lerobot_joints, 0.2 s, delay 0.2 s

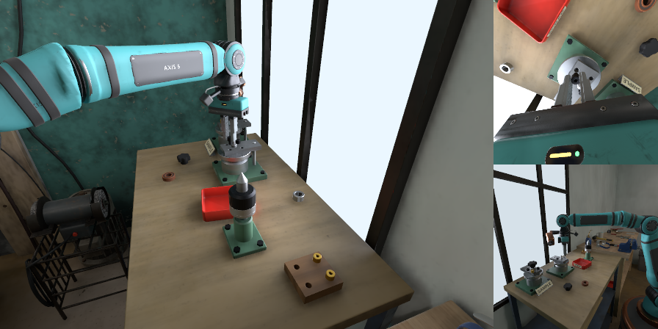R joints -56 14 77 0 89 -14, 478 614 130, 0 0 -100, -94 35 0, 15. Camera 602 -97 437, -9 87 -49, 100 9 -1
{"j1.pos": -55.8, "j2.pos": 14.2, "j3.pos": 77.1, "j4.pos": -0.1, "j5.pos": 88.7, "j6.pos": -13.8, "grip.pos": 14}

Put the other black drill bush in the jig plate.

{"j1.pos": -55.9, "j2.pos": 14.0, "j3.pos": 77.7, "j4.pos": 0.0, "j5.pos": 87.9, "j6.pos": -13.9, "grip.pos": 0}
